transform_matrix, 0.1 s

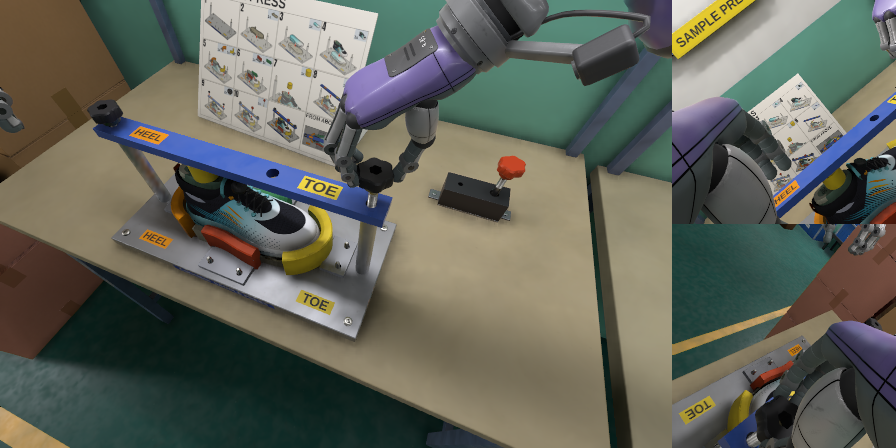R 405 -43 251, 2 3 -100, -5 100 3, 33, tips 15 22 124, 21 70 126, 4 70 126, -12 64 122. L 369 310 317, 28 -19 -94, -77 54 -34, 50, tips 15 -14 124, 21 -79 125, 4 -80 125, -12 -80 122. Base. Head 0 54. Camera 163 0 492, 58 0 -81, 0 -100 0
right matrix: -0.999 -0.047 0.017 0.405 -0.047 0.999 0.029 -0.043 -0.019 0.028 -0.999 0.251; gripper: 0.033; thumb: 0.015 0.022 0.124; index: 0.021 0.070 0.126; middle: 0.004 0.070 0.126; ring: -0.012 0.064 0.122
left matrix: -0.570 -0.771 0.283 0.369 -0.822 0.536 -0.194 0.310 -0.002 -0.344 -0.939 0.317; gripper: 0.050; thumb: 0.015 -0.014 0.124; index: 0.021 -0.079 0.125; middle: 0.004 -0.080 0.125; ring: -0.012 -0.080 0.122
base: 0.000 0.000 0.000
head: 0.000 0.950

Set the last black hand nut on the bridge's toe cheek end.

right matrix: -0.999 -0.051 0.013 0.404 -0.051 0.998 0.033 -0.044 -0.015 0.032 -0.999 0.241; gripper: 0.018; thumb: 0.017 0.048 0.116; index: 0.020 0.054 0.122; middle: 0.005 0.060 0.123
left matrix: -0.570 -0.771 0.284 0.369 -0.822 0.536 -0.194 0.309 -0.002 -0.344 -0.939 0.317; gripper: 0.051; thumb: 0.015 -0.013 0.124; ring: -0.012 -0.079 0.122
